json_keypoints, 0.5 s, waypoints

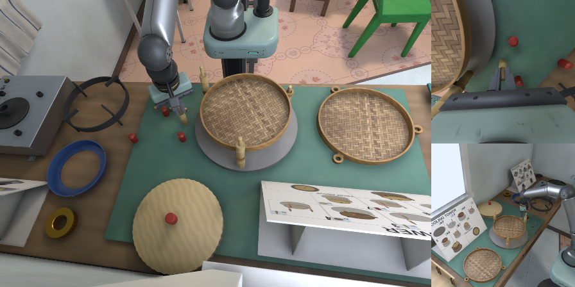R 550 -100 86, 0 0 -100, 52 -86 0, 9. Camera 954 124 668, -45 -15 -88, -11 99 -11
{"arm": {"points": [550.7, -99.5, 206.0, 542.8, -87.2, 86.0, 557.7, -112.0, 86.0]}}

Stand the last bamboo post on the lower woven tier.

{"arm": {"points": [548.8, -92.6, 251.7, 543.2, -84.2, 131.7, 553.5, -101.3, 131.6]}}
